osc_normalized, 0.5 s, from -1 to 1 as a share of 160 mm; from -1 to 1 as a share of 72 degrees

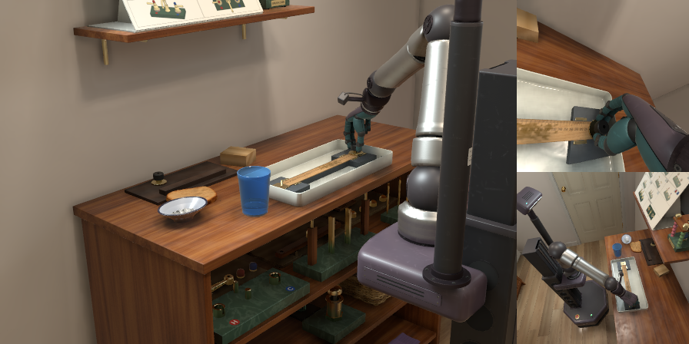R 489 -324 50, 0 0 -100, 88 -47 0, 23, tips 15 29 124, 24 65 125, 7 69 126, -10 40 61, -21 40 55. Base. Camera -575 1205 642, 65 -68 -34, -73 -68 -3

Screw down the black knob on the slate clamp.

[0.018, -0.005, 0.001, -0.001, -0.001, -0.542, 0.83, 0.008, 0.000, 0.002, 0.000, 0.000, 0.000, 0.000, 0.000, 0.000, 0.000, 0.002, -0.014, -0.004, 0.012, -0.022, 0.000, 0.000, 0.000]
